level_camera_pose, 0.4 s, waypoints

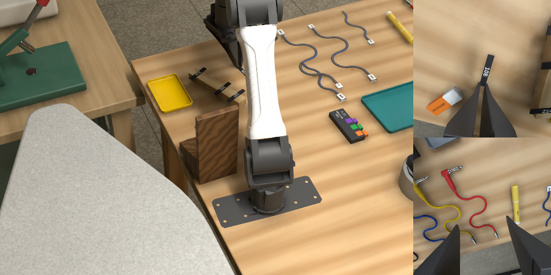R 565 823 1252, -6 99 9, -97 -4 -24, 75. L 62 934 1145, 0 100 0, -84 0 -55, 8. Camera 946, -1 72 70, 100 1 0
R641706563494599509403496476075 L515733536500600500416500445008

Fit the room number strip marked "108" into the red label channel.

L514731535500600499430499429003
